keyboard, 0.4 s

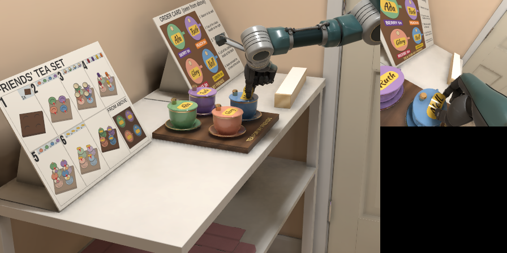R 161 551 1680, -14 97 21, 39 -15 91, 8, tips 15 30 125, 15 63 126, 7 44 74, -10 40 66, -21 39 59. Base. Camera 1433, -1 36 93, 100 2 0

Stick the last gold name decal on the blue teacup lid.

> d2 f1 w4 z8 thumb 0 -5 0 index 0 6 0
